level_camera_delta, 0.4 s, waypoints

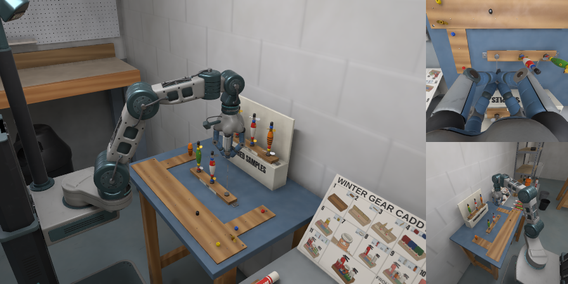R 62 575 992, 0 100 0, 17 0 99, 8, tips 0 -13 158, 13 0 158, 0 14 157, -13 0 158. Base. Camera 784, 0 47 88, 100 -1 0

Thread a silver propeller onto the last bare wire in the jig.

R500562499500500500492t500506497i496500498m501493497r505500498 B500500500
